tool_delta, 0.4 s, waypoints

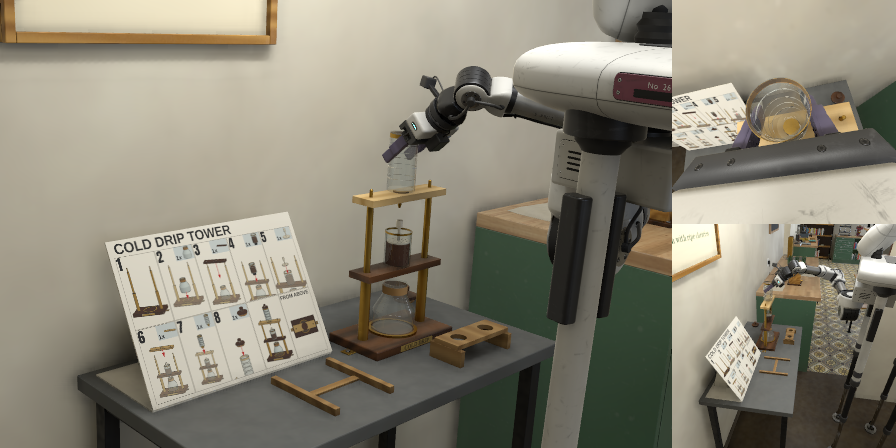R 143 284 1731, -53 67 53, 71 0 71, 56. Base. Camera 679, 1 24 97, 100 -5 0

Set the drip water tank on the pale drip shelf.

R497500502501500501526 B500500500
